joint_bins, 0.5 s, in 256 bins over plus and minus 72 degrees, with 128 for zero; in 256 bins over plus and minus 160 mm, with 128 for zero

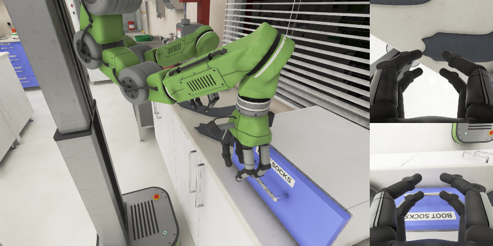R joints 53 -33 86 63 111 158 -32, 297 -481 1042, 0 0 -100, 0 100 0, 29, tips 18 -23 146, 18 22 146, -18 22 146, -18 -22 147. L joints -46 -16 71 57 121 147 -68, 364 -96 1005, 0 0 -100, 57 -82 0, 32, tips 18 24 147, 18 -24 146, -18 -24 146, -18 24 146. Torso joints 818. Base. Camera 76 -756 1367, 26 81 -52, 95 -31 -2

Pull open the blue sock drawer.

122 143 119 120 134 121 140 60 128 128 128 128 128 128 128 128 128 128 128 128 128 128 128 128 128 128 128 65 128 128 128 128 128 128 128 128 128 128 128 128 129 128 128 128
